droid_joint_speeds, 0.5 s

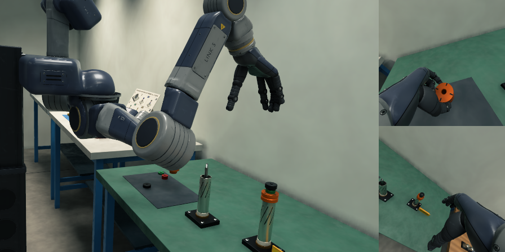R joints 80 95 -27 84 85 -116 3, 374 -459 463, 0 0 -100, 100 0 0, 96, tips 15 -12 123, 21 106 124, 4 106 125, -13 107 122, -28 104 102. L joints 56 79 -103 103 50 -44 76, 533 142 113, 4 -40 -92, -99 -10 1, 29, tips 15 -16 124, 16 -75 125, 7 -44 64, -10 -41 57, -22 -41 52. Torso joints 579. Base. Camera -160 -1034 549, 53 83 -19, 85 -53 8

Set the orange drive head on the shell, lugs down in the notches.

[0.00, 0.00, 0.00, 0.00, 0.00, 0.00, 0.00, 0.00, 0.000, 0.000, 0.000, 0.000, 0.000, 0.000, 0.000, 0.000, 0.000, 0.000, 0.000, 0.000, 0.000, 0.000, 0.000, -0.44, 0.28, 0.30, 0.02, 0.35, -0.25, 0.01, 0.85, 0.000, 0.000, 0.000, 0.000, 0.000, 0.000, 0.000, 0.000, 0.000, 0.000, 0.000, 0.000, 0.000, 0.000, 0.000, 0.001, 0.000, 0.000, 0.000]
